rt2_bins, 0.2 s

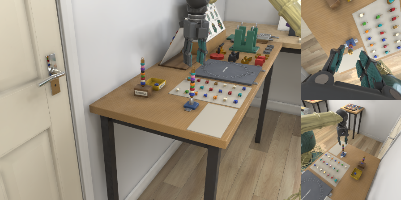R 646 -186 203, 0 0 -100, -92 -40 0, 44. Base. Camera 740 942 569, 6 -90 -43, -100 -6 -1

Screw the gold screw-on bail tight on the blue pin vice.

0 118 128 152 128 128 128 155 128 128 128
